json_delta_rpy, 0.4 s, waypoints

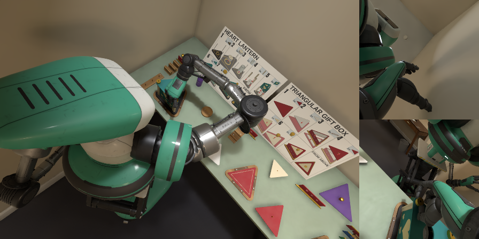R 345 -158 131, -1 1 -100, -92 38 2, 2, tips 7 34 107, 28 59 108, 6 45 71, -10 42 63, -22 40 57. L 223 304 240, 53 65 54, 3 62 -78, 96, tips 15 12 123, 21 -106 124, 4 -106 125, -13 -107 122, -28 -104 102. Base. Camera -99 -195 945, 40 0 -92, 22 -97 10

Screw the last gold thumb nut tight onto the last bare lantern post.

{"right": {"position": {"x": 0.0, "y": -0.1, "z": -0.1}, "grip": 0.00, "thumb": {"thumb_x": 7.7, "thumb_y": 2.2, "thumb_z": -1.8}, "index": {"index_x": -6.3, "index_y": -2.9, "index_z": -1.7}, "middle": {"middle_x": 0.0, "middle_y": 0.0, "middle_z": -0.8}, "little": {"little_x": 0.2, "little_y": 0.0, "little_z": 0.1}}, "left": {"thumb": {"thumb_x": 0.0, "thumb_y": -0.1, "thumb_z": 0.0}}, "base": {"forward": -0.1, "left": 0.1, "turn_left": 0.0}}
